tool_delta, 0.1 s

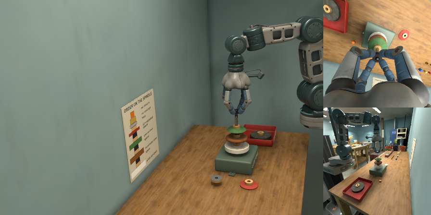R 264 474 1323, 0 100 0, -75 0 -66, 22, tips 0 -20 157, 21 0 157, 0 21 157, -20 0 157. Base. Camera 724, -3 32 95, 100 8 0

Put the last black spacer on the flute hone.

R500500506500500500485t500512495i483500492m500481490r519500490 B500500500
